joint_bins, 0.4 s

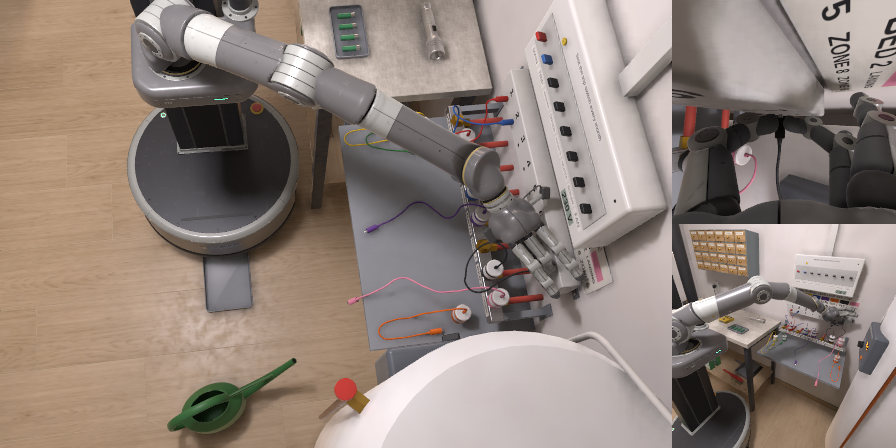R joints -47 62 21 52 94 -30 -69, 668 760 264, 72 54 -44, 52 0 85, 5, tips 0 -19 159, 30 95 176, 0 9 162, -30 94 176. Torso joints 736. Base. Camera 955 190 1597, -30 9 -95, 12 99 6

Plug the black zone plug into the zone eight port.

133 123 120 141 88 159 157 0 128 128 128 128 128 128 128 128 128 128 128 128 128 128 128 128
